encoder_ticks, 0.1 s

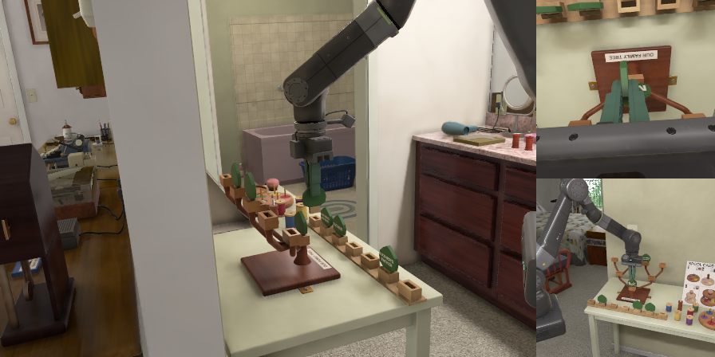R joints -10 43 84 0 54 -39, 580 22 175, -1 0 -100, -75 67 0, 7. Torso joints 430. Base. Camera 220 863 448, 47 -84 -26, -88 -47 -7
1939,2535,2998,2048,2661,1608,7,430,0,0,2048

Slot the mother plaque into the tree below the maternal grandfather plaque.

1942,2556,2935,2050,2704,1860,0,430,0,0,2048
